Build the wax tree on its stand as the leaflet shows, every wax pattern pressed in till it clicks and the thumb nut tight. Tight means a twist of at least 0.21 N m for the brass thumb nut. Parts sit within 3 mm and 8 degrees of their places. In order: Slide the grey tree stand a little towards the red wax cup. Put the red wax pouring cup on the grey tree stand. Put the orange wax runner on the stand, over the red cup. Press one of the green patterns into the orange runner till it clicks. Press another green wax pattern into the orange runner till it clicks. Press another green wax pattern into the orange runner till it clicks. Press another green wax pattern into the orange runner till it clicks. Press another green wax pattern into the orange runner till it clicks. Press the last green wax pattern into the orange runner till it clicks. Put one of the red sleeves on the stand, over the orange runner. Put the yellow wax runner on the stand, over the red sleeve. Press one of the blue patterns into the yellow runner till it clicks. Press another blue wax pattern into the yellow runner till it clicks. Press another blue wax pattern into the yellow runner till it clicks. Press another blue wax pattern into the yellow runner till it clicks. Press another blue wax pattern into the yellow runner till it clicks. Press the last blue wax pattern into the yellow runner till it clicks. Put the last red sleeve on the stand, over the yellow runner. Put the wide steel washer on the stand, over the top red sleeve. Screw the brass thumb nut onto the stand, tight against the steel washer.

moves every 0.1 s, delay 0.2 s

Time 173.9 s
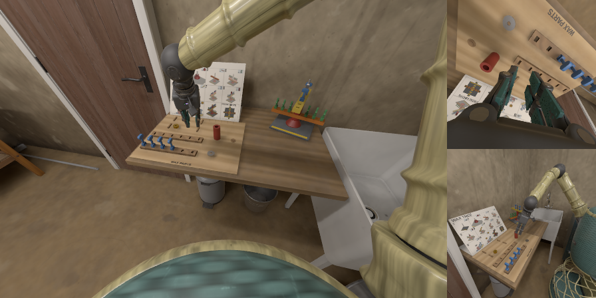C543 R466578375498594534400500495026e563470317

R464516489500512500500e451502497
R475511492501509501500e466502498
R485507495501505501500
R494503497500502500500
hold
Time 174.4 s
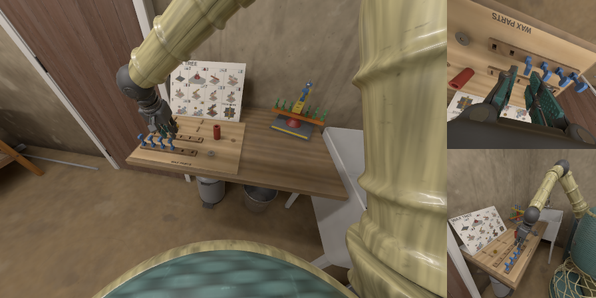C543 R447587369505594534401499516026e540470315

hold
R501500500500500501500
hold
hold
R500507502
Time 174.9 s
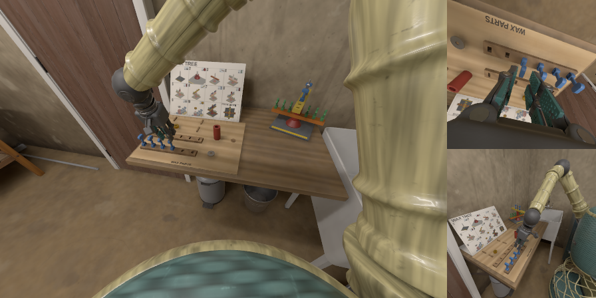C543 R446588369505594534402499518026e539470316

R501515503500500499500
R501518503
R500516503
R500511502e497505506
R501507501
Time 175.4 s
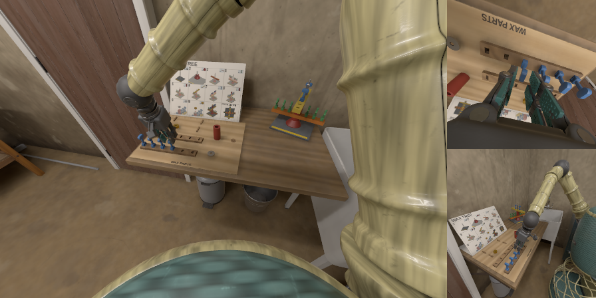C543 R446594370506594534402500518026e536472317

hold
R500501500
R499500500500500500474
R500500500
hold
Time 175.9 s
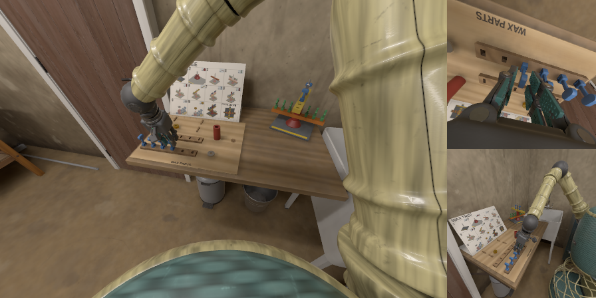C543 R446597370506594534402500518026e535473319

hold
hold
hold
R500491500
R502482501500499500500
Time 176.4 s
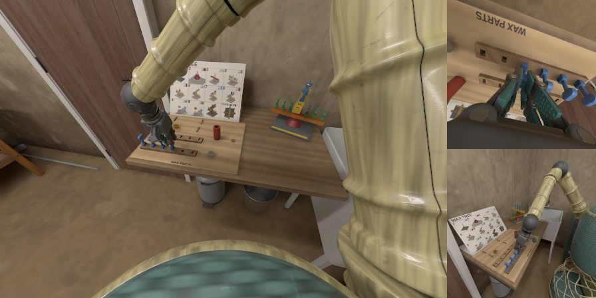C543 R446597370506594534402500518009e536473318

R512477507500495500500e526495499
R524476513500492500500e540497503
R535478519500491500500e550499505
R541480522500491500500
R544483524500492500500
